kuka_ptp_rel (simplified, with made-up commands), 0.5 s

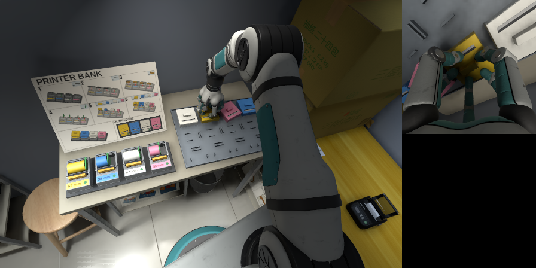R joints 22 64 74 0 41 -9, 651 -239 48, 1 0 -100, 97 -23 1, 44, tips 0 -30 147, 29 -9 147, 18 24 147, -17 24 147, -29 -9 147. Torso joints 842. Base. Camera 148 174 815, 44 -34 -83, -49 -87 10

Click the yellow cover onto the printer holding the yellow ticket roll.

PTP_REL {A1 0.05, A2 0.17, A3 -0.14, A4 -0.01, A5 -0.02, A6 -0.05}
GRIP(25.9)
SET_thumb({thumb_x 0.0, thumb_y 9.9, thumb_z -0.5})
SET_index({index_x -7.5, index_y 2.3, index_z -0.4})
SET_middle({middle_x -6.2, middle_y -7.5, middle_z -0.4})
SET_ring({ring_x 5.8, ring_y -7.5, ring_z -0.4})
SET_little({little_x 7.0, little_y 2.3, little_z 0.0})
